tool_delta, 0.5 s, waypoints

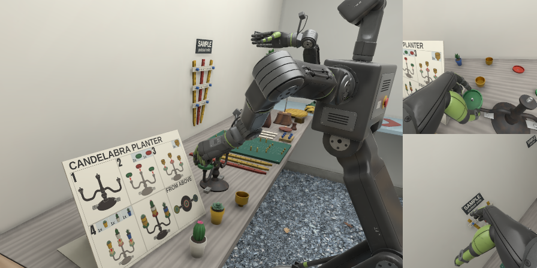R 258 -24 1477, -96 23 -16, -20 -13 97, 96, tips 15 -12 123, 21 106 124, 4 106 125, -13 107 122, -28 104 102. L 53 412 1003, -6 89 44, 100 2 10, 33, tips 15 -13 124, 16 -78 126, 6 -45 63, -10 -43 56, -22 -42 51. Base. Camera 545, 3 29 96, 100 -9 0

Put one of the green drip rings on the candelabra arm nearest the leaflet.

R500500499 L499500502500500500485t501485498i501516498m500500500r500500500l500500500 B500500500
